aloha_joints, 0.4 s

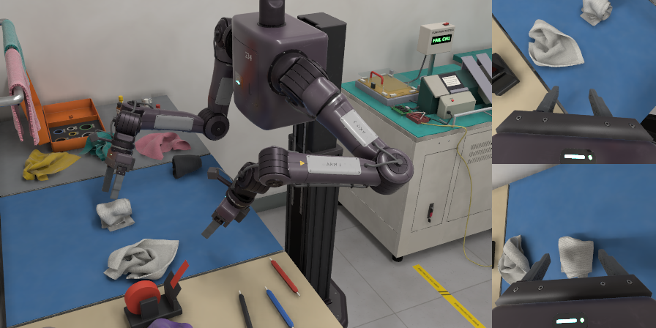R joints 13 -2 -3 99 -67 -74 73, 545 -64 868, 44 30 -85, 7 -95 -30, 94. L joints -39 48 30 136 -69 -17 55, 343 250 891, 40 -40 -82, -71 -71 0, 59. Torso joints 733. Base. Camera 734 1334 1744, -36 -79 -50, -91 41 -1
[-0.686, 0.831, 0.516, 2.380, -1.202, -0.305, 0.963, 0.54, 0.230, -0.040, -0.052, 1.721, -1.177, -1.298, 1.277, 0.86, 0.733, 0.000, 0.000, 0.000]

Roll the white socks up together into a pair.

[-0.687, 0.831, 0.517, 2.379, -1.202, -0.304, 0.963, 0.54, 0.173, -0.008, 0.006, 1.671, -1.113, -1.084, 1.201, 0.83, 0.733, 0.000, 0.000, 0.000]
